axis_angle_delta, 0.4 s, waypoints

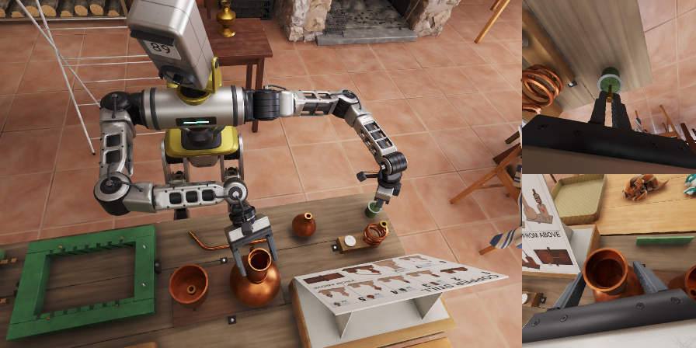R 517 140 202, 70 24 -67, 31 -95 -1, 83. L 317 618 93, 11 17 -98, -83 56 1, 11. Base. Camera 770 45 988, -56 15 -81, 15 99 8

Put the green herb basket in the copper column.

right position: -3.7 -1.5 3.3; rotation: -0.10 0.57 -0.82 0.3
left position: 0.8 -3.7 3.7; rotation: 0.00 -0.02 -1.00 4.0; gripper: 0.0
base: 0.0 0.0 0.0
